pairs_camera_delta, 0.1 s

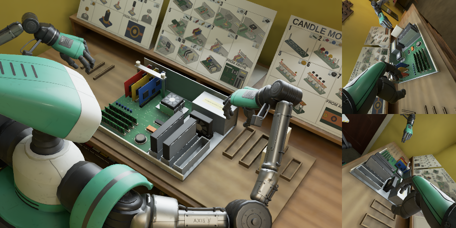R 199 15 1221, 1 57 82, -78 -51 36, 40, tips 15 20 125, 24 74 125, 7 74 125, -10 40 66, -21 39 59. L -303 -160 1388, 15 45 88, -96 -16 25, 30, tips 14 -24 124, 24 -69 125, 7 -70 125, -10 -40 66, -21 -39 60. Base. Camera 1026, 0 -74 -68

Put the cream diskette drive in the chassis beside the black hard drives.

R: position x=+55 y=+4 z=-2 rotation rx=-0.1 ry=+0.2 rz=-0.1 grip=-1 thumb thumb_x=+0 thumb_y=+1 thumb_z=+0 index index_x=+0 index_y=-1 index_z=+0 middle middle_x=+0 middle_y=-1 middle_z=+0 ring ring_x=+0 ring_y=+0 ring_z=+0 little little_x=+1 little_y=+0 little_z=+0 | L: position x=+0 y=+0 z=+0 grip=+1 thumb thumb_x=+0 thumb_y=+0 thumb_z=+0 index index_x=+0 index_y=+0 index_z=+0 ring ring_x=+0 ring_y=+0 ring_z=+0 little little_x=+0 little_y=+0 little_z=+0
